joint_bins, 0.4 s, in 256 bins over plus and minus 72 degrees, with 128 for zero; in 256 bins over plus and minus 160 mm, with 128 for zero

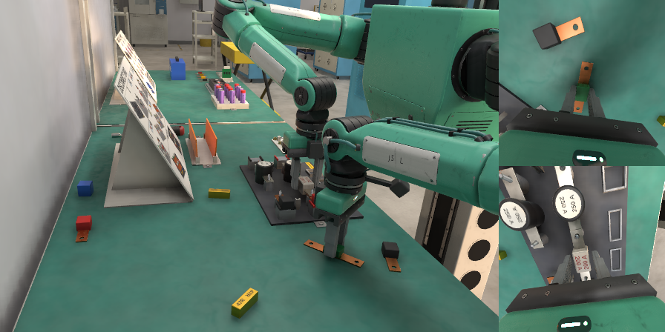R joints 99 11 -112 125 -95 69 24, 349 15 839, 0 -1 -100, -100 1 0, 40. L joints 76 62 -96 137 72 -82 27, 375 244 817, 1 0 -100, 76 65 0, 23. Torso joints 571. Base. Camera 693 830 1229, -23 -90 -38, -97 23 4

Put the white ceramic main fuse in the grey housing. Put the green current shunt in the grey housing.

130 129 131 129 132 130 127 93 131 128 131 129 133 125 127 0 128 128 128 128
